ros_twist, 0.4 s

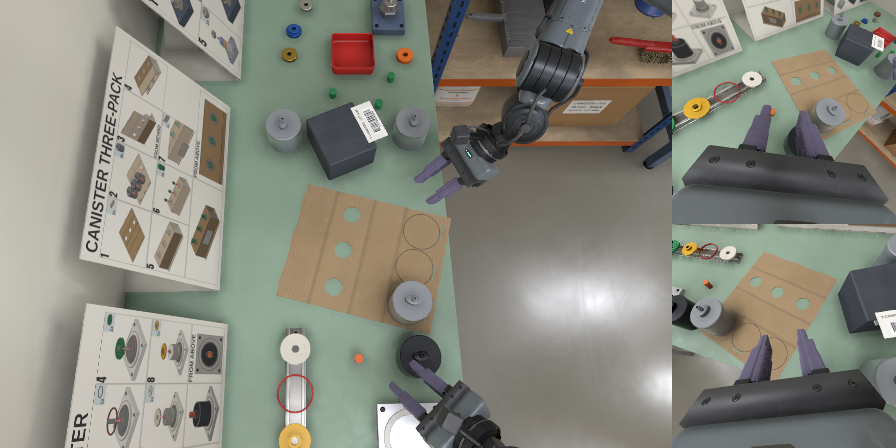R 565 -41 126, 59 37 -72, 54 -84 0, 37. L 587 309 160, 61 -51 -60, -64 -77 0, 37. Base. Camera 720 333 954, 1 -32 -95, -99 -11 3

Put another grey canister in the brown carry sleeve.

right_twist: {linear: {x: 0.005, y: -0.226, z: -0.012}, angular: {x: -0.01, y: 0.01, z: -0.40}}
right_gripper: {position: 0.041}
left_twist: {linear: {x: 0.000, y: 0.000, z: 0.000}, angular: {x: 0.00, y: 0.00, z: 0.00}}
left_gripper: {position: 0.037}
cmd_vel: {linear: {x: 0.000, y: 0.000}, angular: {z: 0.000}}
